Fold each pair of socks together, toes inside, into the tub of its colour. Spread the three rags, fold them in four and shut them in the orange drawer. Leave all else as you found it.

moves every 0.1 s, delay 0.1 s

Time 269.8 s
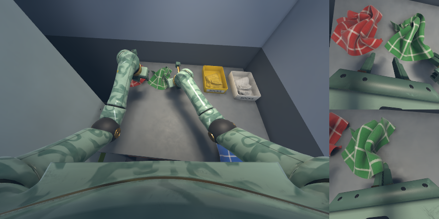C560 R514640382476577559592499539002e557599283 L471626377510589544598500479049e451597284 E500560

R521493489495487498500 L516517514501507500500
R525493487494486497500 L517517514501507500500
R527494486495486497500 L516516513500506500500
R518496491497491499500 L510509508500504500500
R508499496
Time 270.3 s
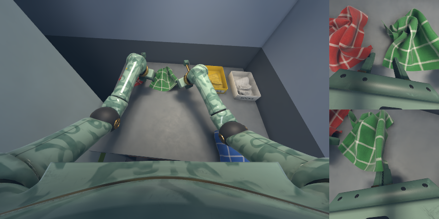C560 R526636376468582547582499557002e567600281 L479635385515589543594500467049e452590291 E500560

hold
hold
hold
hold
hold
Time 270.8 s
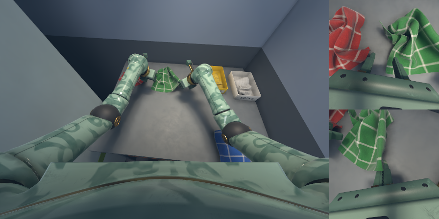C560 R528636375467583545580500560002e569600281 L480636385515589543594500466049e453589292 E500560

hold
L512503484497498501496
L523506471494496502494
R500499499 L523508471493495503500
L516510480493496503500
L507513490495498502500
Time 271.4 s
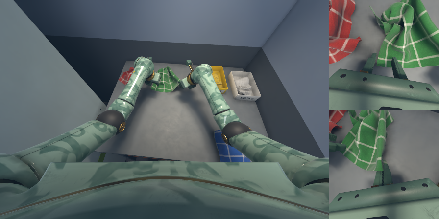C560 R527636375467583545580500560002e569600281 L487638377511592537595500470043e458592288 E500560

L502514496
L500512498
L500510499
hold
hold
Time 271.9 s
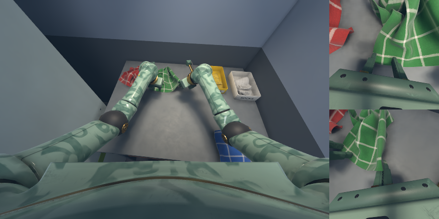C560 R527636375467583545580500560002e569600281 L489644375509594534596501472043e460592288 E500560

L499504499499499500500
hold
hold
L501504499500500500491
L501504499500500500490
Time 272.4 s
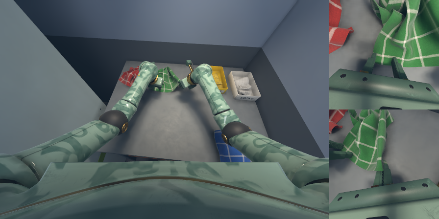C560 R527636375467583545580500560002e569601281 L489644375509594533596500472043e460592288 E500560

L501504499499500501493
L501504499499500501490
L501504499500500500492
L501504498500500500490
L501504498
